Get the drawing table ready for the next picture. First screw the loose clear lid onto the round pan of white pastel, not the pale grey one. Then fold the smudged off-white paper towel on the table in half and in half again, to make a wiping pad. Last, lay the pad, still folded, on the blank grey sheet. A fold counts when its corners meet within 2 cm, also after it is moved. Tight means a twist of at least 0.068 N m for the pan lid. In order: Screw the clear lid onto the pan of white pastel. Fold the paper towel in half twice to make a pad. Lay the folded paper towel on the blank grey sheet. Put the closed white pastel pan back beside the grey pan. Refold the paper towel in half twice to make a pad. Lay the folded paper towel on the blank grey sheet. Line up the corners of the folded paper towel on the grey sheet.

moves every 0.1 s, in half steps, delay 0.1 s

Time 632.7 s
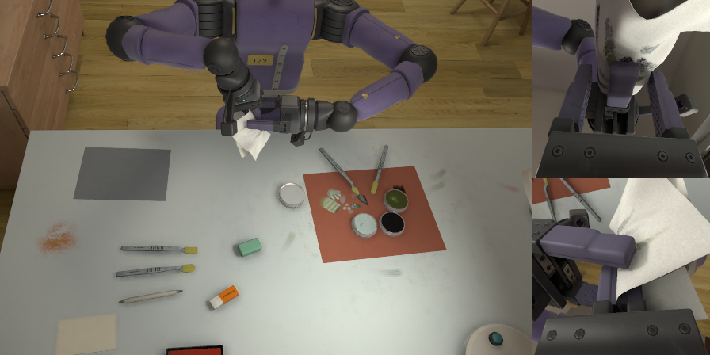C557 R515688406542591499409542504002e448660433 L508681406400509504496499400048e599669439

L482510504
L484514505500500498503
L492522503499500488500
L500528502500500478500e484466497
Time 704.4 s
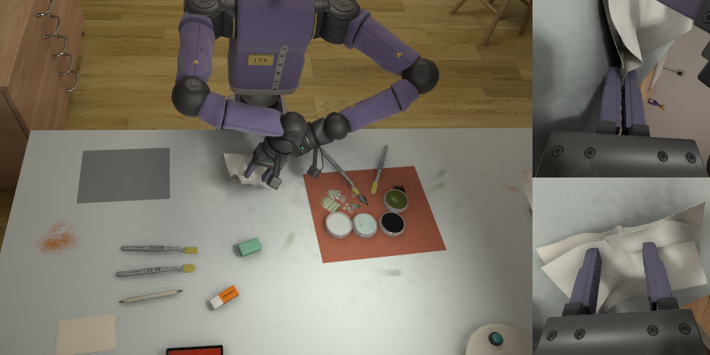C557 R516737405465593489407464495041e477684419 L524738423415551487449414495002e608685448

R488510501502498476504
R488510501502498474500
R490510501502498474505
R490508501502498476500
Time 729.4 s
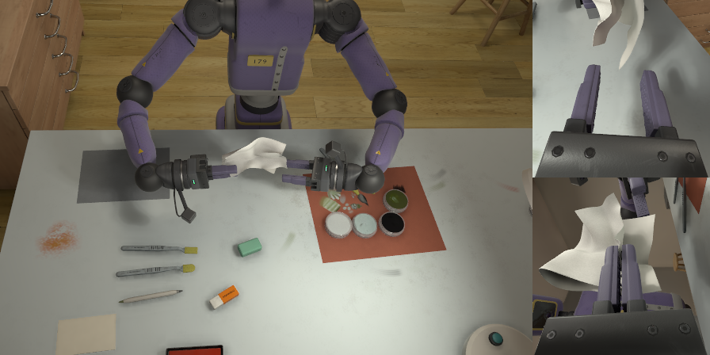C557 R505711391599489509511599501002e443708442 L530716396403517517520516597035e595705442

L475506510484502503500
L477504508490502501495
L479502508
L481502506
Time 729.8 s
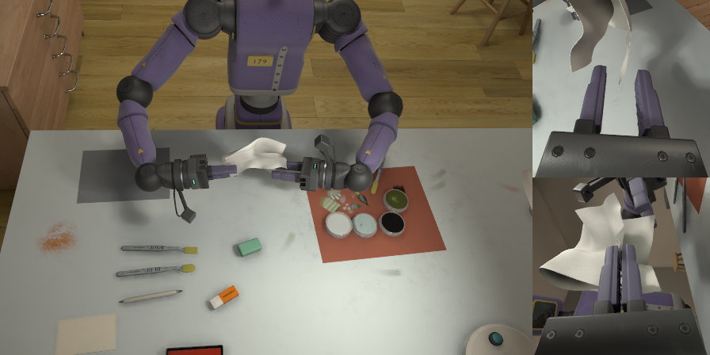C557 R505711391599489509511599501002e443708442 L525717398403517517521528594025e593707442

L485502507
L492500505
hold
hold
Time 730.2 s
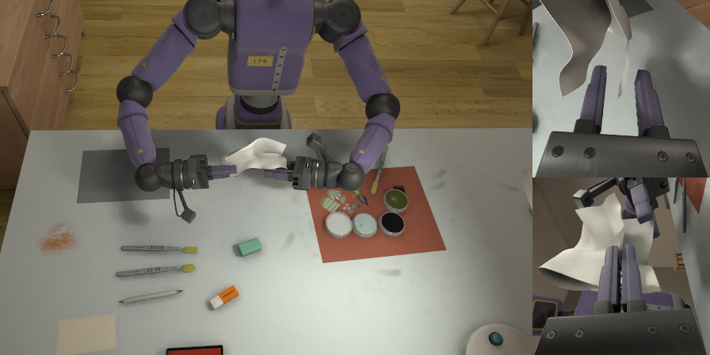C557 R505711391599489509511599501002e443708442 L522718398403518517521528594025e592707441

L502498504500500500476
hold
hold
hold
hold
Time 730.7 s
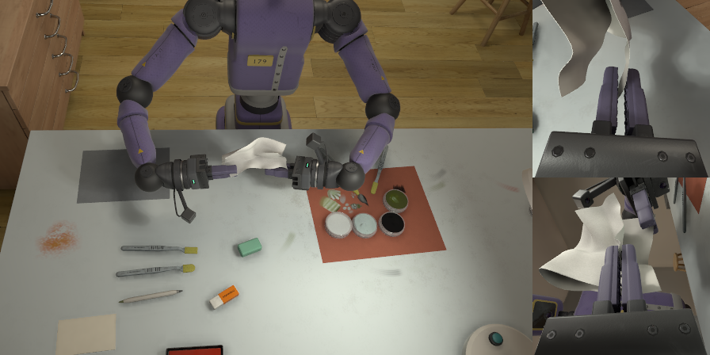C557 R505711391599489509511599501002e443708442 L522718398403518517522528594002e592707441

hold
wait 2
R502498502500502500500 L501498506506498501500
R502498500500502502500 L501498512512498499500
R500498500500504502500 L502498518522498498500
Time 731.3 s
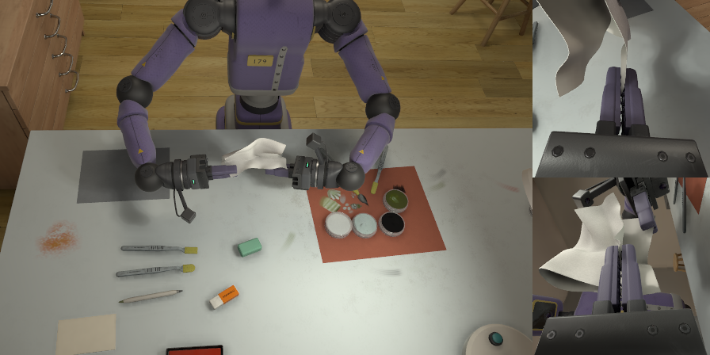C557 R505711391599490508510599501002e443707442 L522718399403517517521524595002e593707442

R500498498500506502500 L506498523530496497500e512492505
R500498496500506502500 L506498529537496495500
R500498496500508504500 L505498531539496493500
R500498496500508504500 L506498529539496493500
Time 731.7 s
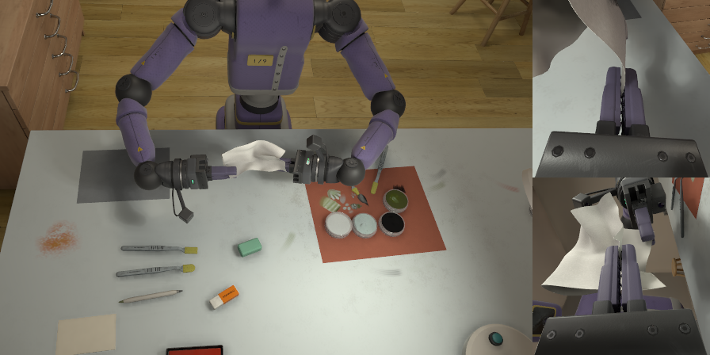C557 R505711390600492504508600501002e442707442 L523718404403516518518500598002e597706445

R500498496500508502500 L506496529539496493500
R500498496500508502500 L506496529539496493500
R500498496500508502500 L506496529539496495500
R500498496502508502500 L504494528541494495500
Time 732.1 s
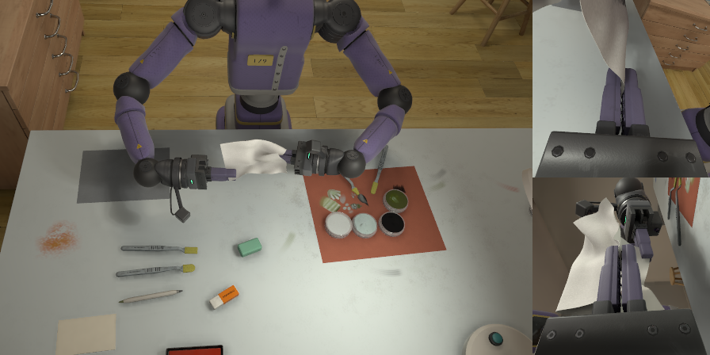C557 R505711388600494498506600500002e441706443 L524717410403515519514470594002e601705448

R498500496502508502500 L502494528541494495500
R498500496504508502500 L502492528539496495500
R498500496508508503500 L502492528539496495500
R498502496508508503500 L502492528541496495500
